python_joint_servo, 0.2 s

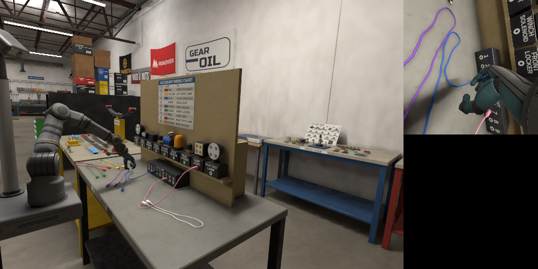R joints -74 35 -55 109 26 22 -24, 495 168 952, 2 -37 -93, 89 43 -15, 14, tips 14 21 91, 14 58 92, 5 37 63. Torso joints 579. Base. Camera 10 -1085 1383, 63 76 -15, 77 -64 4
arm.servo_j([-1.291, 0.619, -0.967, 1.896, 0.460, 0.380, -0.422])
arm.gripper.move(0.014)
arm.move_thumb(0.014, 0.021, 0.091)
arm.move_index(0.014, 0.058, 0.092)
arm.move_middle(0.005, 0.037, 0.063)
torso.move(0.579)
base.move(0.000, 0.000, 0.000)

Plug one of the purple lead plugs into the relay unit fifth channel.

arm.servo_j([-1.645, 0.868, -1.287, 1.936, 0.454, 0.599, 0.071])
arm.move_thumb(0.015, 0.020, 0.091)
